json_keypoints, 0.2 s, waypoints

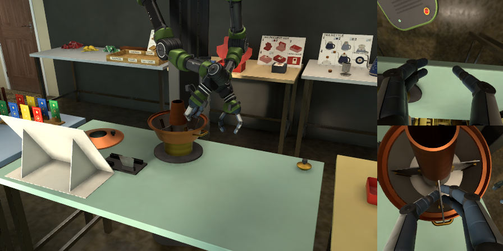R 466 47 198, -34 -31 -89, -77 63 8, 0, tips 0 -8 145, 12 8 146, -12 8 146. L 281 230 62, 21 -8 -97, 34 94 0, 48, tips 0 33 146, 12 -32 146, -12 -32 147. Base. Camera 1799 143 736, -92 -7 -40, -8 100 -1
{"right": {"points": [507.1, 84.5, 304.7, 473.9, 40.5, 197.7, 458.5, 53.1, 199.2], "thumb": [0.0, -7.7, 145.0], "index": [11.5, 7.6, 146.2], "middle": [-11.5, 7.6, 146.2]}, "left": {"points": [255.9, 239.0, 179.1, 293.0, 261.9, 62.2, 269.6, 198.0, 62.1], "thumb": [0.0, 33.2, 146.0], "index": [11.5, -31.8, 146.2], "middle": [-11.5, -32.2, 146.9]}, "base": [0.0, 0.0, 0.000]}

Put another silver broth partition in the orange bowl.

{"right": {"points": [506.5, 78.2, 279.8, 472.2, 36.5, 172.1, 456.9, 49.3, 173.9], "thumb": [0.0, 1.1, 140.5], "index": [11.5, 0.6, 143.2], "middle": [-11.5, 0.6, 143.2]}, "left": {"points": [255.9, 238.8, 179.2, 293.0, 261.6, 62.3, 269.6, 197.8, 62.2], "thumb": [0.0, 33.0, 145.1], "index": [11.5, -31.9, 146.1], "middle": [-11.5, -32.2, 146.6]}, "base": [0.1, 0.4, 0.000]}
